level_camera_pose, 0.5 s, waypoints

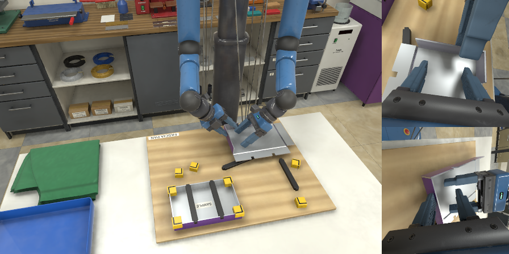R 139 751 803, 68 72 12, 71 -69 14, 42. L 190 783 786, -67 73 -13, -18 0 98, 70. Base. Camera 840, -1 68 74, 100 2 0
R535688451568572512571431514042 L547696447433573487482500598070 B500500500

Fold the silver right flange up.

R531684449570571513570429507040 L547692447434574488482500598070 B500501501
